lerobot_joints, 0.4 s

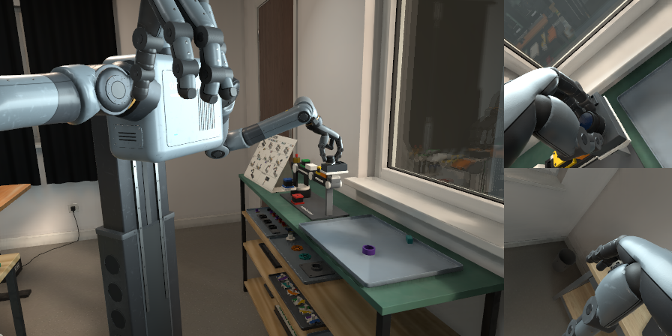R joints -1 82 41 103 -102 95 -165, 455 -441 521, 0 0 -100, 98 -18 0, 96, tips 17 -13 122, 29 106 123, 6 107 125, -18 107 121. L joints -33 31 41 129 32 -79 27, 295 602 258, 0 1 -100, -72 -69 -1, 28, tips 16 -25 123, 26 -70 125, 6 -69 124, -13 -42 57. Torso joints 801. Base. Camera 696 -714 515, -48 85 -21, 87 49 -2
{"right_j1.pos": -0.5, "right_j2.pos": 81.6, "right_j3.pos": 40.6, "right_j4.pos": 102.6, "right_j5.pos": -101.8, "right_j6.pos": 95.1, "right_j7.pos": -165.1, "right_grip.pos": 100, "right_thumb_x.pos": 16.9, "right_thumb_y.pos": -12.7, "right_thumb_z.pos": 121.9, "right_index_x.pos": 29.1, "right_index_y.pos": 106.0, "right_index_z.pos": 123.5, "right_middle_x.pos": 5.6, "right_middle_y.pos": 107.0, "right_middle_z.pos": 124.6, "right_ring_x.pos": -18.0, "right_ring_y.pos": 106.8, "right_ring_z.pos": 121.1, "left_j1.pos": -33.4, "left_j2.pos": 31.2, "left_j3.pos": 41.1, "left_j4.pos": 129.0, "left_j5.pos": 32.1, "left_j6.pos": -79.1, "left_j7.pos": 26.7, "left_grip.pos": 29, "left_thumb_x.pos": 16.4, "left_thumb_y.pos": -24.9, "left_thumb_z.pos": 123.3, "left_index_x.pos": 25.6, "left_index_y.pos": -69.6, "left_index_z.pos": 124.7, "left_middle_x.pos": 5.6, "left_middle_y.pos": -69.0, "left_middle_z.pos": 124.4, "left_ring_x.pos": -13.5, "left_ring_y.pos": -41.9, "left_ring_z.pos": 57.0, "t1.pos": 801.2, "forward.pos": 0.0, "left.pos": 0.0, "turn_left.pos": 0.0}

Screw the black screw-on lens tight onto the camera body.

{"right_j1.pos": -0.4, "right_j2.pos": 81.8, "right_j3.pos": 40.5, "right_j4.pos": 102.5, "right_j5.pos": -101.7, "right_j6.pos": 95.1, "right_j7.pos": -165.2, "right_grip.pos": 100, "right_thumb_x.pos": 16.8, "right_thumb_y.pos": -12.7, "right_thumb_z.pos": 121.9, "right_index_x.pos": 29.1, "right_index_y.pos": 105.9, "right_index_z.pos": 123.5, "right_middle_x.pos": 5.6, "right_middle_y.pos": 107.0, "right_middle_z.pos": 124.6, "right_ring_x.pos": -18.0, "right_ring_y.pos": 106.8, "right_ring_z.pos": 121.1, "left_j1.pos": -37.2, "left_j2.pos": 34.6, "left_j3.pos": 45.8, "left_j4.pos": 126.5, "left_j5.pos": 50.4, "left_j6.pos": -73.7, "left_j7.pos": 6.5, "left_grip.pos": 13, "left_thumb_x.pos": 18.6, "left_thumb_y.pos": -41.9, "left_thumb_z.pos": 119.4, "left_index_x.pos": 24.7, "left_index_y.pos": -59.5, "left_index_z.pos": 122.5, "left_middle_x.pos": 5.6, "left_middle_y.pos": -60.9, "left_middle_z.pos": 122.3, "left_ring_x.pos": -13.3, "left_ring_y.pos": -41.6, "left_ring_z.pos": 57.1, "t1.pos": 800.5, "forward.pos": 0.0, "left.pos": 0.0, "turn_left.pos": 0.0}
